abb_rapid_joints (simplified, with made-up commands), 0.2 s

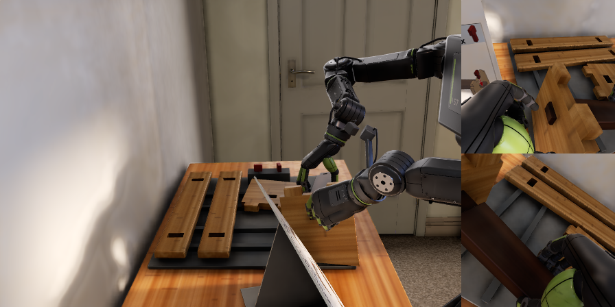R joints 81 32 -100 116 45 -73 98, 433 -35 103, -13 16 -98, 99 -1 -13, 47, tips 21 16 124, 21 80 125, 3 77 125, -13 75 121, -27 74 109. L joints 54 69 -68 114 -97 36 -129, 450 178 153, -15 -66 -74, -99 8 14, 43, tips 15 -7 124, 15 -87 125, 6 -43 74, -10 -41 65, -21 -39 59. Torso joints 451. Base. Camera 625 1031 599, 4 -94 -33, -100 -2 -6
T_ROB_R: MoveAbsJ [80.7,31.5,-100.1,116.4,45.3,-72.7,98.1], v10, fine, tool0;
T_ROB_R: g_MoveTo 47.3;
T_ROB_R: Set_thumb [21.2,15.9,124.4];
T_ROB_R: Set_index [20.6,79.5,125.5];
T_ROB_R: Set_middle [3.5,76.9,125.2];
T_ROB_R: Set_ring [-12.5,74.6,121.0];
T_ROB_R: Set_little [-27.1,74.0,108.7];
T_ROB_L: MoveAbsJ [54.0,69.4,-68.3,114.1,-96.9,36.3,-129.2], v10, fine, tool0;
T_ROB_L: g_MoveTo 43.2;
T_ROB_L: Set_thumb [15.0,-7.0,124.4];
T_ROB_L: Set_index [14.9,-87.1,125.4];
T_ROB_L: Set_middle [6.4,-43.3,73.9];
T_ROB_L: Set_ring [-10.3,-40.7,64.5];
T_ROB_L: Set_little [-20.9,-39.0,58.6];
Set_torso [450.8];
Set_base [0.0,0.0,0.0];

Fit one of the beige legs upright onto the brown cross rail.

T_ROB_R: MoveAbsJ [78.8,33.9,-100.0,116.8,43.3,-69.5,98.6], v50, fine, tool0;
T_ROB_R: g_MoveTo 32.7;
T_ROB_R: Set_thumb [21.7,55.8,111.4];
T_ROB_R: Set_index [20.4,56.2,120.5];
T_ROB_R: Set_middle [4.0,66.3,122.3];
T_ROB_R: Set_ring [-12.4,72.3,120.6];
T_ROB_R: Set_little [-27.4,73.0,108.7];
T_ROB_L: MoveAbsJ [54.0,69.5,-68.2,114.0,-96.4,36.4,-129.6], v10, fine, tool0;
T_ROB_L: g_MoveTo 45.2;
T_ROB_L: Set_thumb [15.0,-5.7,124.3];
T_ROB_L: Set_index [15.0,-88.0,125.3];
T_ROB_L: Set_middle [6.4,-43.5,74.3];
T_ROB_L: Set_ring [-10.2,-40.7,66.3];
T_ROB_L: Set_little [-20.7,-39.1,59.0];
Set_base [-0.1,0.0,0.0];
